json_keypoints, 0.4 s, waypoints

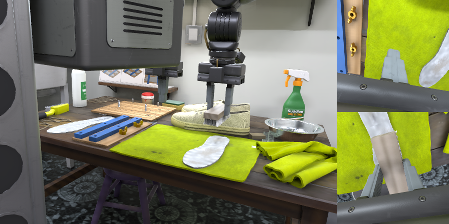R 411 -97 135, 3 1 -100, 17 -99 0, 36. L 430 115 129, 0 0 -100, 24 -97 0, 0. Base. Camera -210 -432 291, 75 61 -24, 64 -77 4
{"right": {"points": [407.3, -98.3, 254.8, 406.4, -69.8, 134.9, 415.8, -125.0, 134.7]}, "left": {"points": [430.0, 114.0, 249.4, 432.7, 104.9, 129.4, 427.9, 124.3, 129.5]}, "base": [0.0, 0.0, 0.000]}

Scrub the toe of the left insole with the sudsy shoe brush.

{"right": {"points": [500.0, -140.4, 254.9, 515.2, -130.0, 135.9, 508.5, -148.8, 135.1]}, "left": {"points": [440.1, 102.5, 246.2, 446.1, 74.0, 126.0, 431.6, 132.2, 126.4]}, "base": [0.1, 0.0, 0.000]}
